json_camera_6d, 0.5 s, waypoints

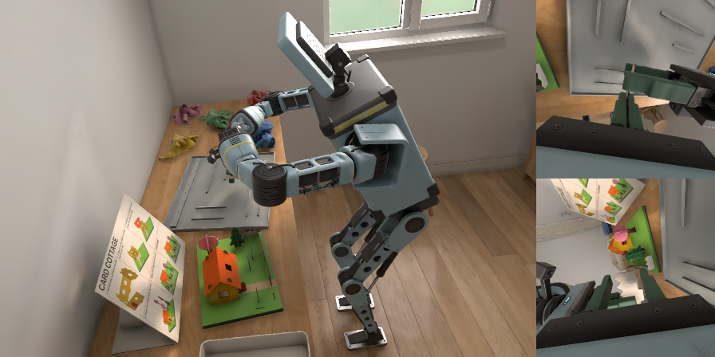R -142 -10 1548, 0 83 -55, 10 55 83, 48. L -100 -13 1541, 12 56 82, 3 -83 56, 1. Base. Camera 1036, -10 -82 -57
{"right": {"position": [-0.142, -0.010, 1.548], "rotation": [-0.995, 0.054, 0.089, 0.104, 0.548, 0.830], "gripper": 0.048}, "left": {"position": [-0.100, -0.013, 1.541], "rotation": [-0.992, 0.043, 0.117, 0.030, -0.827, 0.561], "gripper": 0.001}, "base": [0.000, 0.000, 0.000]}

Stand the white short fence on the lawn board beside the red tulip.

{"right": {"position": [-0.141, -0.044, 1.574], "rotation": [-0.995, 0.057, 0.087, 0.104, 0.548, 0.830], "gripper": 0.030}, "left": {"position": [-0.100, -0.016, 1.532], "rotation": [-0.992, 0.043, 0.114, 0.029, -0.827, 0.562], "gripper": 0.000}, "base": [0.000, 0.000, 0.000]}
